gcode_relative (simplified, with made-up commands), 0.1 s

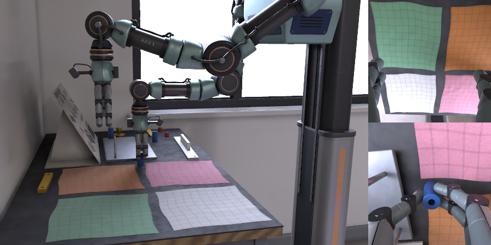R 484 -215 41, 0 0 -100, 0 100 0, 14, tips 0 -16 145, 12 14 146, -12 16 147. L 613 100 242, 0 0 -100, 0 -100 0, 126, tips 0 75 145, 12 -74 147, -12 -74 147. Base. Camera 619 1136 426, -21 -96 -19, -98 21 1

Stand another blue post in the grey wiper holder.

T1 G91 G1 X-0.2 Y0.0 Z6.0 A0.0 B0.0 C0.0 S0.0
